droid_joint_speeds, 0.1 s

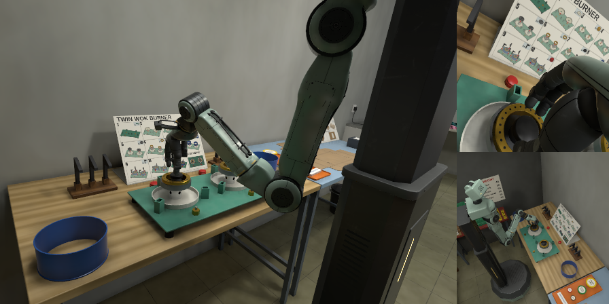R joints -31 1 129 -28 -101 36, 490 148 166, 2 -1 -100, 95 -31 2, 49, tips 20 22 149, 31 90 150, 8 90 149, -13 48 80. Torso joints 675. Base. Camera -247 589 503, 70 -65 -30, -66 -75 10

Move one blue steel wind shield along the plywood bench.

[-0.72, -0.17, -0.01, -0.35, 0.23, 0.27, 0.73, 0.000, 0.035, 0.000, 0.000, -0.037, 0.000, 0.000, -0.035, -0.003, 0.000, 0.000, 0.000, 0.000, 0.000, 0.000, 0.00]
